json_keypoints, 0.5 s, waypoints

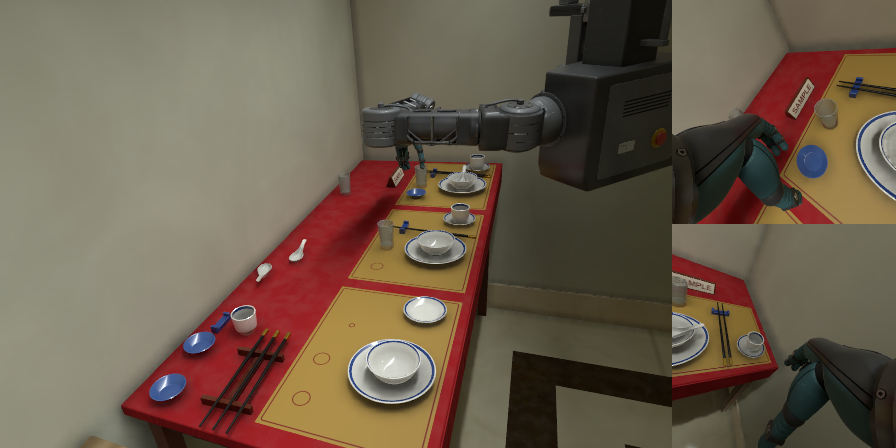R 470 -223 937, 0 0 -100, 100 0 0, 96, tips 15 -12 123, 21 106 124, 4 106 125, -13 107 122. L 532 241 893, -24 -7 -97, -93 -27 25, 60, tips 15 -9 125, 23 -84 126, 6 -84 125, -10 -40 66. Base. Camera -791 1018 1435, 85 -30 -44, -38 -92 -11
{"right": {"points": [469.7, -222.5, 1057.1, 411.6, -222.6, 937.1, 527.6, -222.6, 937.1], "thumb": [15.0, -12.0, 123.1], "index": [21.1, 105.6, 124.2], "middle": [4.0, 106.3, 125.3], "ring": [-12.5, 106.7, 121.6]}, "left": {"points": [561.2, 249.2, 1009.2, 495.3, 230.0, 903.0, 569.7, 251.3, 883.1], "thumb": [15.0, -9.2, 124.7], "index": [23.4, -84.0, 125.6], "middle": [6.2, -84.4, 125.2], "ring": [-10.2, -40.3, 66.2]}, "base": [0.0, 0.0, 0.000]}

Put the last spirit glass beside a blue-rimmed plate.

{"right": {"points": [469.8, -222.3, 1057.2, 411.8, -222.4, 937.2, 527.8, -222.4, 937.2], "thumb": [14.9, -12.0, 123.1]}, "left": {"points": [685.6, 367.5, 1016.2, 638.7, 353.2, 899.6, 715.5, 375.0, 893.5], "thumb": [15.3, -8.8, 124.8], "index": [23.4, -84.5, 124.8], "middle": [6.1, -83.9, 125.6], "ring": [-9.4, -39.8, 65.8]}}
